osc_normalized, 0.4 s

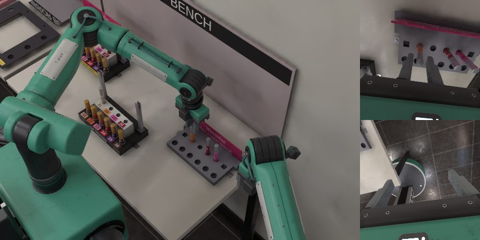R 460 -295 282, 0 0 -100, 0 -100 0, 110. L 571 99 102, 0 0 -100, 7 -100 0, 26. Camera -82 -697 1434, 38 50 -78, 78 -63 -3

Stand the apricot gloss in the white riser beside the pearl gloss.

[0.000, 0.002, 0.001, 0.000, 0.000, 0.000, -1.00, -0.002, -0.002, -0.043, 0.000, 0.000, 0.000, 0.52]
